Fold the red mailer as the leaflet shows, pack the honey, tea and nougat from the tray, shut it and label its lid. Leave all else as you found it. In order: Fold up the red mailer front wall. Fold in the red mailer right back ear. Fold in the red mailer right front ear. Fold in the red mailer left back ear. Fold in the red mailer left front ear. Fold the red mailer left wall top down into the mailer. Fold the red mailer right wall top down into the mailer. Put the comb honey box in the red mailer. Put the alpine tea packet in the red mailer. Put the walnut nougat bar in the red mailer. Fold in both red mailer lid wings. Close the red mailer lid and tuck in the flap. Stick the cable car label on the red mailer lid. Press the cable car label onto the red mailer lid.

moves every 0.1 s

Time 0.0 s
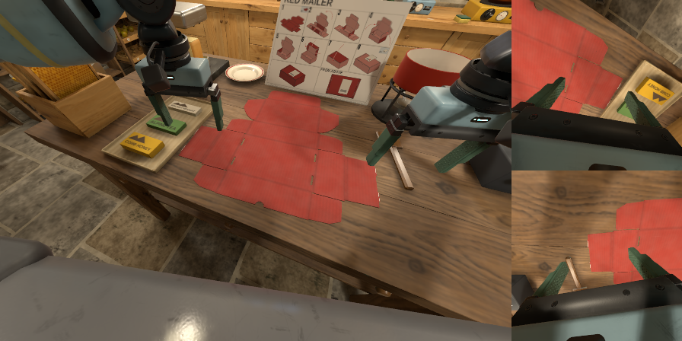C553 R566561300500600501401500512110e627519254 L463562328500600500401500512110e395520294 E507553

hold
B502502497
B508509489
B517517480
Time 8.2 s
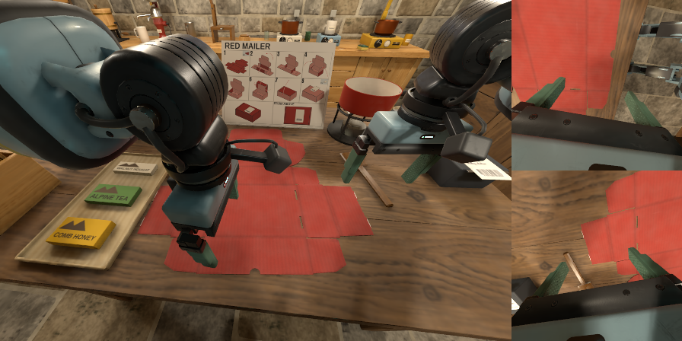C546 R557563306500600501400500499110e624522268 L485568284503600499482500402110e407521288 E500546

L496497506505500503500e503497500
L498498503503500502500e503500501
L499499501e502499500
Le501500500
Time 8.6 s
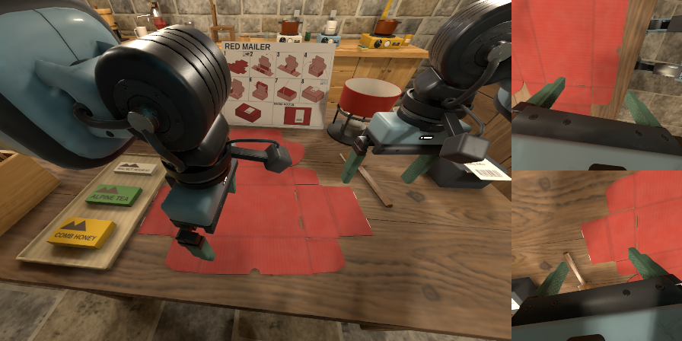C546 R557563307500600501400500499110e624522268 L484567286500600504482504402110e407520289 E500546

hold
hold
R496503503500511500500
R492506506500523500500
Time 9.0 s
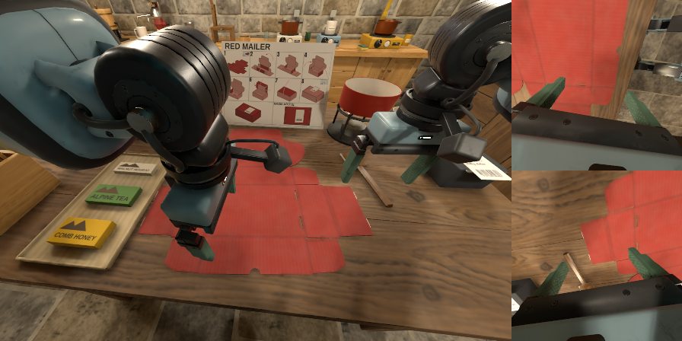C546 R556564307500600501400499506110e623522269 L484567286500600504482504402110e407520289 E500546

R490508509500531500500e492495507
R489508510500536500500e489494509
R487508510500538500500e487495511
R487509510500538500500e489497510
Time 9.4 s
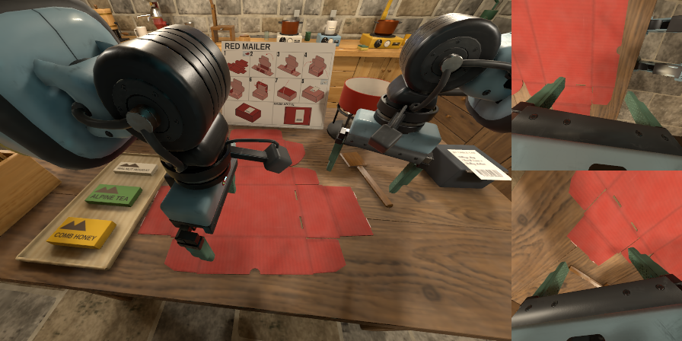C546 R551567311500600500416500555110e619520273 L484567286500600504482504402110e407520289 E500546

R488509510500538500500e488497510
R488509511500538500500e488498510
R487509510500537500500e487497510
R486509510500537500500
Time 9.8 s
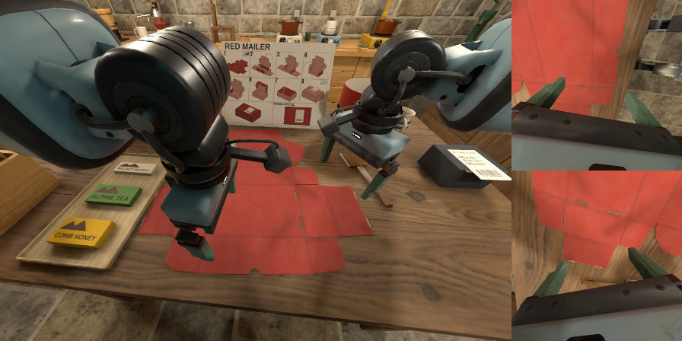C546 R545572315500600500459500591110e613519277 L484567286500600504482504402110e407520289 E500546

R485508509501538499500
R483509509501538499500
R480509508500538500500e482496511
R478509507500538500500e480495511
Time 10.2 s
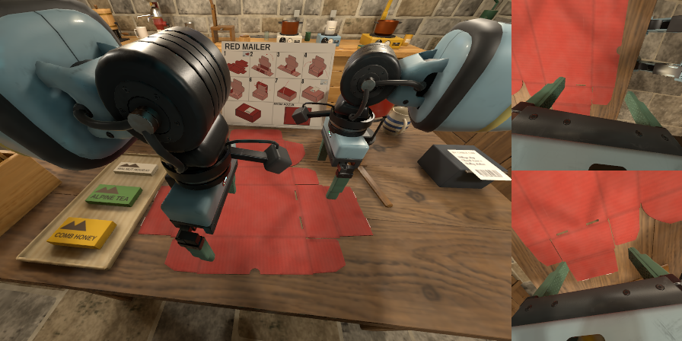C546 R537576319500600499515501599110e606518282 L484567286500600504482504402110e407520289 E500546

R476508507501538500500e479496511
R474508506501538500500e478497511 L502501500500499500500
R474509506501538500500e476496511 L512508499500497500500
R474509506501537500500 L523516499500496500500
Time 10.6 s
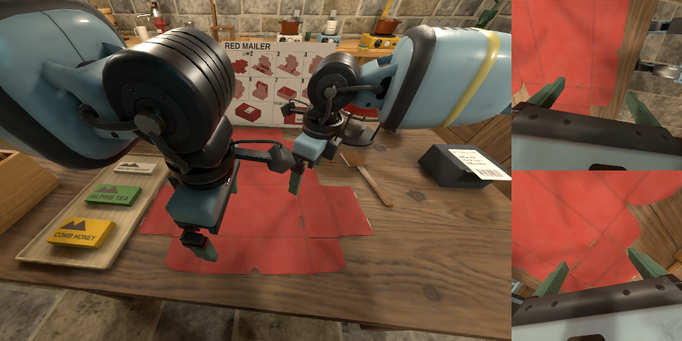C546 R526579322500600500567500574110e596516287 L486568286500600504484504401110e410520290 E500546

R475509506500537500500 L534523499500494500500
R474510506500538500500 L541528498500492500500
R474510506501538500500 L542532497500491500500
R475512506501536500500 L538533498500492499500
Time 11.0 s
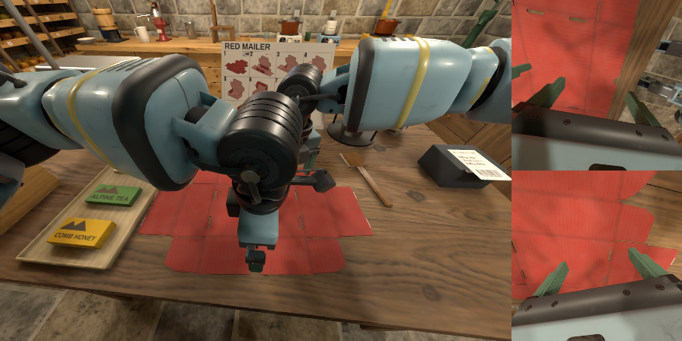C546 R514584324500600500596500526110e584516291 L502580286499600504495504400110e427525295 E500546

R482521504501526500500e480503506 L525532499500495499500e524514504
R490527502501514500500 L510528500
R496518501500506500500 L502516500
R499506500 L501505500
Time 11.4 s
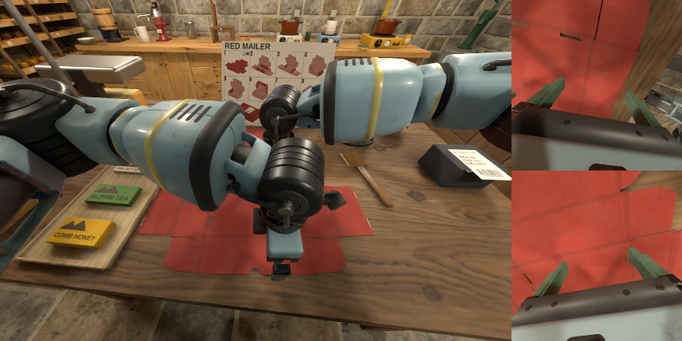C546 R509592325500600500600500500110e578518293 L509591285499600503500503400110e434530296 E500546

hold
hold
R497506497 L498509500
R495512494 L498517501
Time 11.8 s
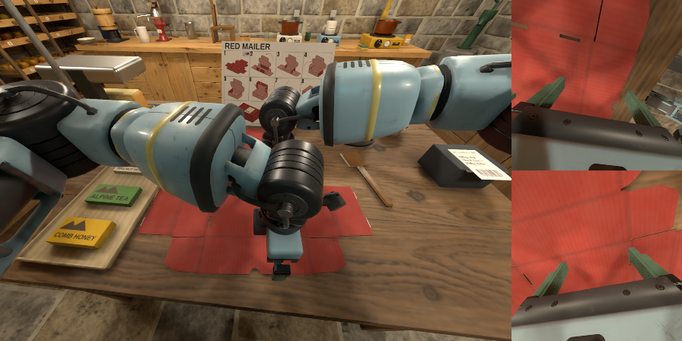C546 R509593324500600500600500500110e578519294 L509593286500600504500504400110e434531296 E500546

R496513495 L498517500
R499511498 L499511500
R500511500 L500508500
R500515500 L500508500
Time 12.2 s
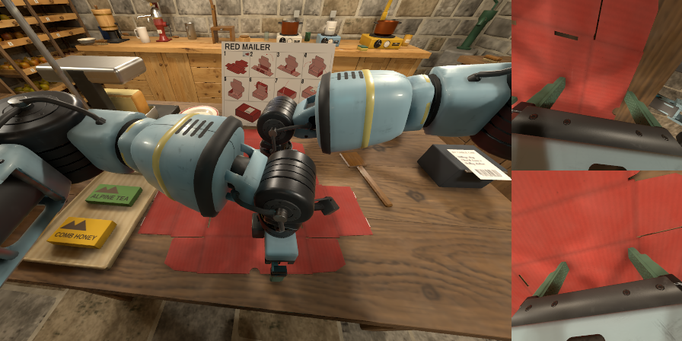C545 R507596324499600500600501500109e577520295 L508596286500600503500503400109e433534297 E500546

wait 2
R500516500 L500504501
R500517500 L500502503
L500501506
L500501509
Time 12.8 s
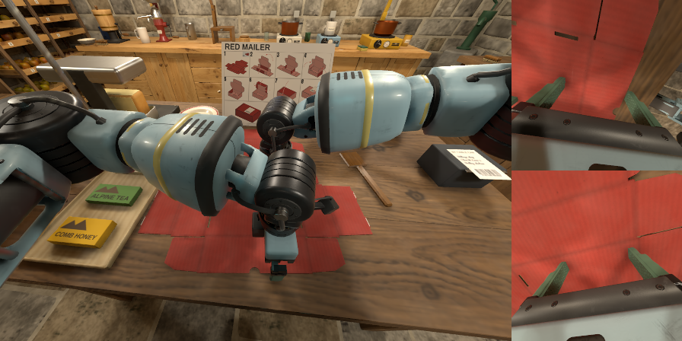C545 R507596324499600501600501500109e577521295 L508596287500600503500503400110e433534297 E500546

hold
L499501507
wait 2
L499499507
L499496507
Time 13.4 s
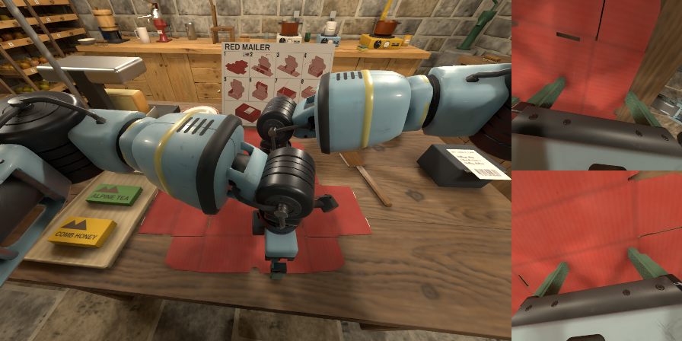C545 R507596324499600501600501500109e577521295 L508596287500600502500502400110e433534297 E500546

L499494507502499500500
L500491508
L500486509503500500500
L500481512505500500500
